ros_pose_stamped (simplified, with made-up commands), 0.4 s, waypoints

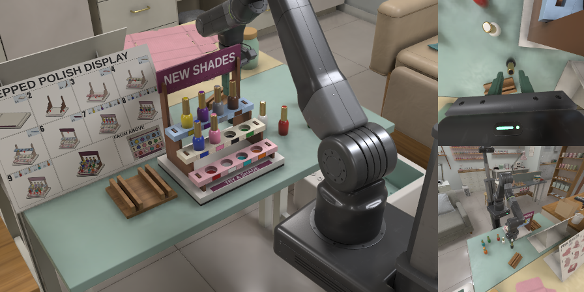R 639 -188 120, 0 0 -100, -6 100 0, 33. Base. Camera -408 765 921, 62 -53 -58, -67 -74 -3
pose: {position: {x: 0.6391, y: -0.1880, z: 0.1199}, orientation: {x: -0.029, y: 1.000, z: 0.000, w: 0.002}}
gripper: {position: 0.0331}
base: {forward: 0.0000, left: 0.0000, turn_left: 0.000}

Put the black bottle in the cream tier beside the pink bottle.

pose: {position: {x: 0.6396, y: -0.1891, z: 0.0885}, orientation: {x: -0.029, y: 1.000, z: 0.000, w: 0.002}}
base: {forward: -0.0001, left: -0.0001, turn_left: 0.000}
